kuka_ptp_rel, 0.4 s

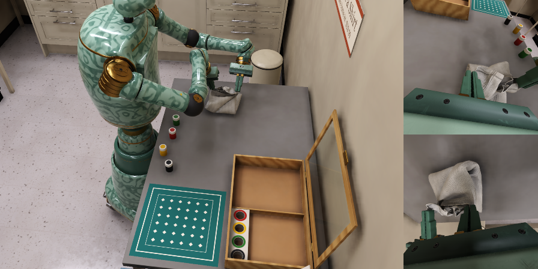R joints 66 -7 -87 93 75 -104 44, 371 159 104, 26 23 -94, -96 12 -24, 2. L joints 42 31 -31 77 124 -103 -46, 498 156 101, -10 -77 -63, -99 13 0, 2. Torso joints 352. Base. Camera 498 -1273 1261, -9 69 -72, 99 11 -1

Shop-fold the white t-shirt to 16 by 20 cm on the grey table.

R: PTP_REL {A1 -1.99, A2 -6.87, A3 -1.71, A4 -12.64, A5 -2.22, A6 2.50, A7 -1.91}
R: GRIP(3.0)
L: PTP_REL {A1 -0.01, A2 -1.92, A3 1.88, A4 -11.61, A5 3.99, A6 -3.24, A7 -9.93}
L: GRIP(1.6)
